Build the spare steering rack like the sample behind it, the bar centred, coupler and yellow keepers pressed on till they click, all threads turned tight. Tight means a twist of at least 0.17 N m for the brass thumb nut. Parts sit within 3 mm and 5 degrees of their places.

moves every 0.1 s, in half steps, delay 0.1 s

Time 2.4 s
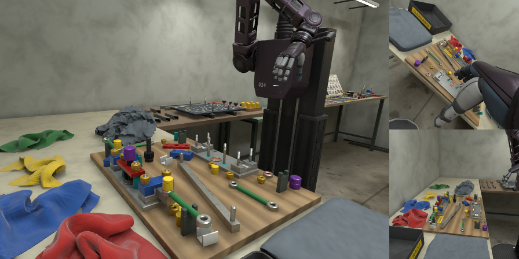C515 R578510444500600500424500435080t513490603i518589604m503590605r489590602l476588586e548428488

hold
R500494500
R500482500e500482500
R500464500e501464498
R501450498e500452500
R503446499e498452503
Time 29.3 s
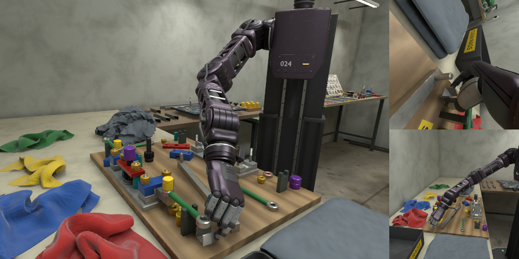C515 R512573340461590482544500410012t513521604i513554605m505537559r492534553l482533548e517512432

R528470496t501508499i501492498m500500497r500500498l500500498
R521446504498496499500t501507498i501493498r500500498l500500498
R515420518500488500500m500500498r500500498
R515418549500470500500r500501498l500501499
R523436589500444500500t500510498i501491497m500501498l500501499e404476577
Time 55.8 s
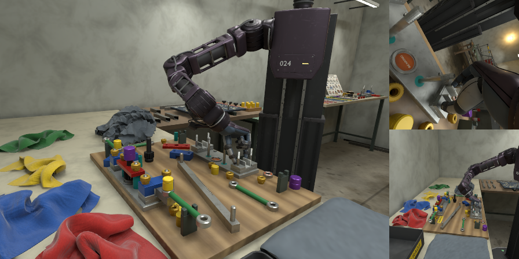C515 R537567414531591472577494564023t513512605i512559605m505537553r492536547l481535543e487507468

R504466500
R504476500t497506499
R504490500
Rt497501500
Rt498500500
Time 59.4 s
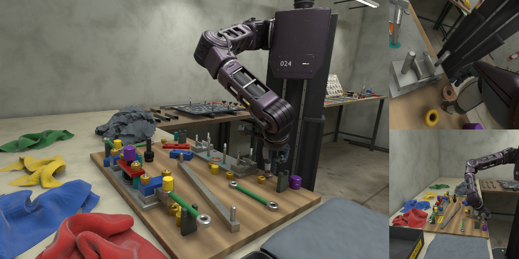C515 R556574407500600500541501591040t512513605i520565605m505566605r492534555l482533550e514492424

hold
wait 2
Rt500505500i500495500m500495500
hold
Rt500505500i500495500m500495500
Rt500505500i500495500m500495500
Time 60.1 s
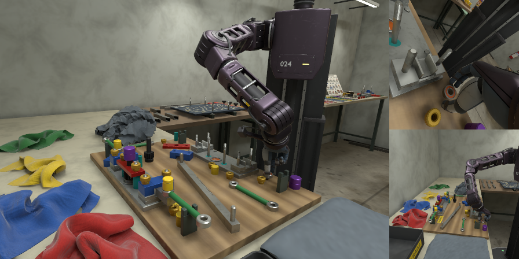C515 R556575407500600499541501591033t513516605i520562605m505562605r492534555l482533550e514492424

Rt500504500i500495500m500495500
Rt500504500i500495500m500495500
Rt500505500i500494500m500495500
Rt500500499i500499500m500495500
Rt500505499i500497499m500499499
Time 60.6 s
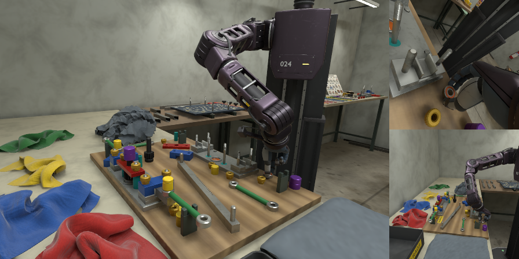C515 R556575407500600499541501591023t513520605i520556606m505556605r492534555l482533550e514492424

Rt501513497i499495498m500497498r500500499l500500499
Rt502520495i499492498m500494497r500500497l501500498
Rt502520494i499491497m500492497
R503484502i498490497m500491497l501500498
R503460502i498489497r500500498l500500498
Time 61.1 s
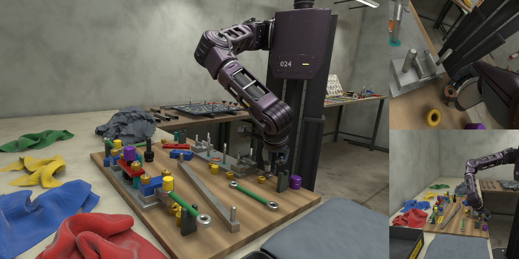C515 R556575407500600499541501591020t513522604i520556606m505555605r492534553l483533548e514492424

R502430501r500500498
R500406500r500500498l500500498e476438504
R493402515e469430512
R480412537r500500498l500501498e454432528
R455438566
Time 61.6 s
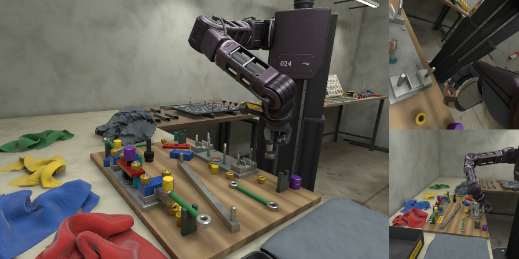C515 R555558407500600499541501591020t513522604i520555606m506555605r492533550l482533545e509480425

R430470588
R407492591r499501499l500501499
R391502579
R388512553
R394530527502498501500
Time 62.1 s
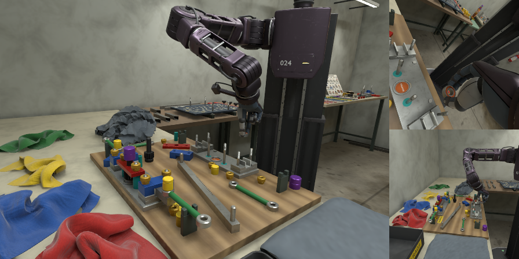C515 R537550426500600499541501591020t513522604i520555606m506555605r492534548l482535544e490473444

R422554509r500501499
R458574500e508516486
R487578499e517520468
R499566497e516526474
R502546501e507532493
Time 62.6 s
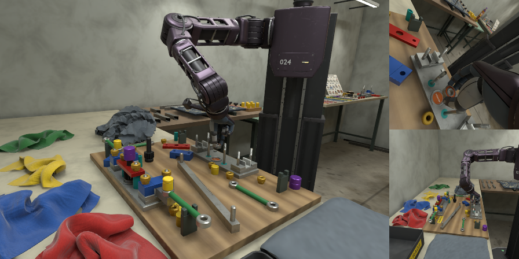C515 R520563429500600499541500591020t513522604i520555606m506555605r492535547l482535543e487477449

R502520501e504514498
Re502502497
hold
hold
R500500500
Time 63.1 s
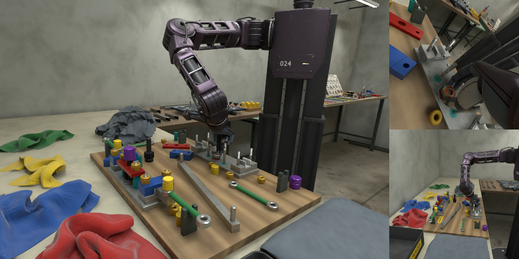C515 R521570429500600499541501591020t513522604i520555606m506555605r492535547l482535543e489481447

R500504500498500499500
R502506501
R503506499
R503506499
R503506499
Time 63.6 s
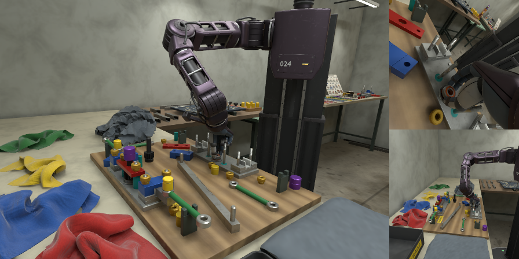C515 R520571429500600499541501591020t513522604i520555606m506555605r492535547l482535543e488482447

R502504501
hold
hold
R502500501
R502498501
hold
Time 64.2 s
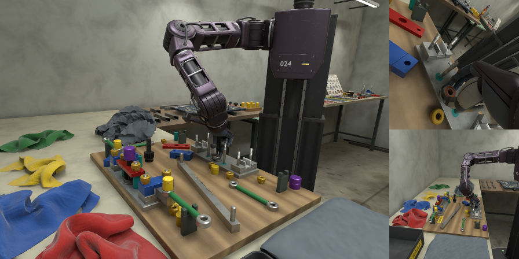C515 R520571429500600499541501591020t513522604i520555606m506555605r492535547l482535543e489482447

Rt503518495m499491496r500501499
hold
hold
Rt501509498i499495499m500496499
Rt499500500i501500500m501500501r500499500
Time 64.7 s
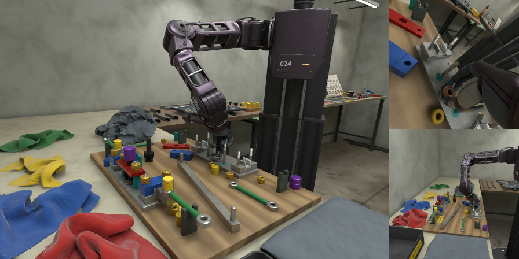C515 R520571429500600499541501591020t514522605i520555606m505554605r492536547l482535543e489482447

Rt499498500i500502500m501503501
Rt499496500i500504500m500504500
Rt499495500i499507500m500507500r500500501l500500501
Rt499497500m500506500r500499503l500499503
Ri500503500r500499506l500499502
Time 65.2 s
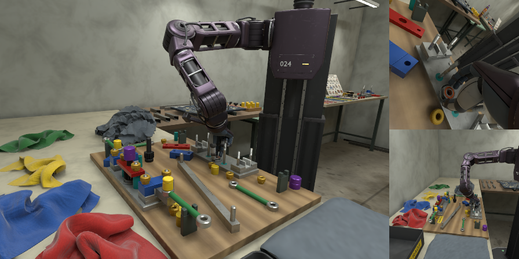C515 R520571429500600499541501591031t513517605i520561606m506560606r492535548l482535544e489482447

Rm500501500l500499504
hold
Rr500500502l501499503
Rr500500502l501499502
Rl500500501
R503484499l500500501
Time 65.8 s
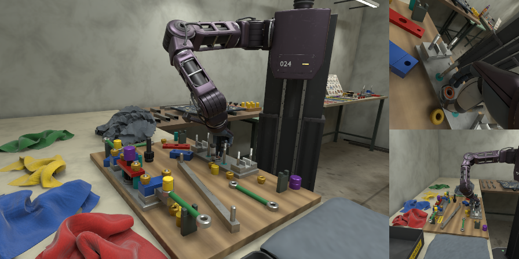C515 R520571429500600499541501591034t512516605i520563606m506562606r492534555l482533549e489482447

R503460499r500500501
R501430503500502500500
R496406510500506500500
R481416535500522500500
R458448573502546501500e455462616
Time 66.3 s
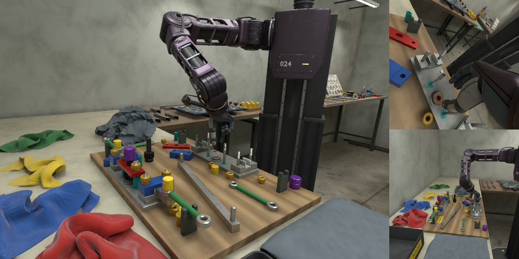C515 R520557430500600498543501590034t512516605i520563606m506562606r492534555l482533550e486475452

R438482605502566501500e454486659
R431502617501574498500e466510690
R431512620501576498500e491532703
R431514620503576499500e518538701
R431514620503576499500e539532686
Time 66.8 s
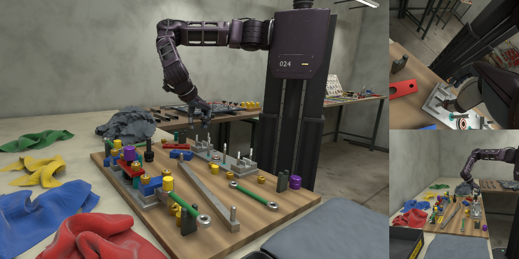C515 R504554456500600498585501553034t512516605i520563606m506562606r492534555l482533550e477473491

R429512620502576501500
R432516615502572501500
R434524607502568501500
R447536583502554501500
R469544547502532501500
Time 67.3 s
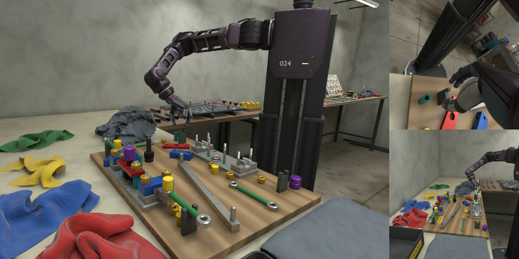C515 R487559484500600499600500493034t512516605i520563606m506562606r492534555l482533550e489479529

R490538517502512501500e477474472
R498522503e476468467
hold
hold
hold
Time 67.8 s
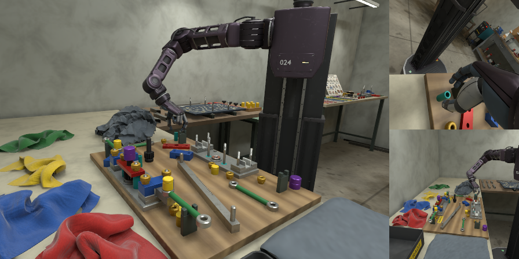C515 R484565488500600500599500484034t512516605i520563606m506562606r492534555l482533550e488476527

hold
R502498497
R501498494
hold
hold
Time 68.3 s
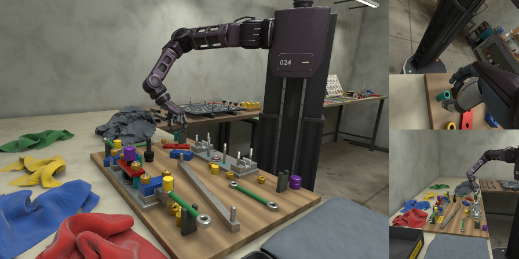C515 R484565488500600500599500485034t512516605i520563606m506562606r492534555l482533550e488476527

hold
R501510498t500502499i500497499m500499499
R501522498t501507499i499495499m500496499r500500499
R500528500t500503500i500497500m500497500r499500500
R500524500t500504500i499498500m500498500r500500499
R500514500t500499500i500501500m500501500r500500501
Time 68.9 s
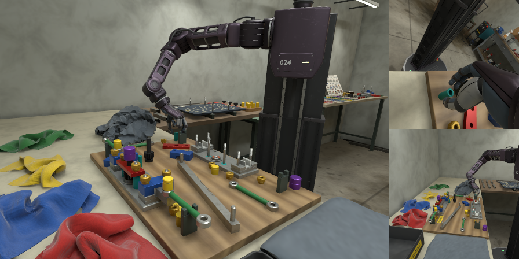C515 R484569488500600500599500485026t513520604i520559605m506559605r491534555l482533550e487476524

Rt500499500i500501500m499500500
Ri501500500
Rm500499500
Ri500499500
Rt500504500i500495500m500495500
hold
Rt500504500i500495500m500495500
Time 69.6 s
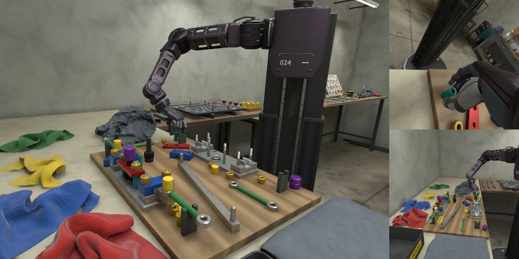C515 R484570488500600500599500485025t513520604i520558605m505558605r492534556l482533550e486477523

Rt500504500i500495500m500495500
Ri500495500m500495500
Rt500504500i500495500m500495500
Rt500504500i500495500m500495500
Rt500502500i500495500m500495500
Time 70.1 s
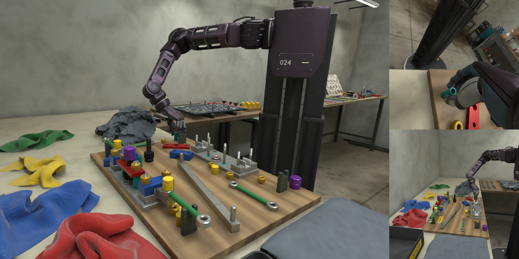C515 R484570488500600500599500485012t513526604i520550605m505550605r492534556l482533550e486477523

Rt500502499i499498499m500499499
Rt501509497i499497498m500497498r500500498l500500499
Rt501515495i498495498m500496497l501500498
Rt501516495i498494498m500494497r500500497
R499486494i498493498l501500498
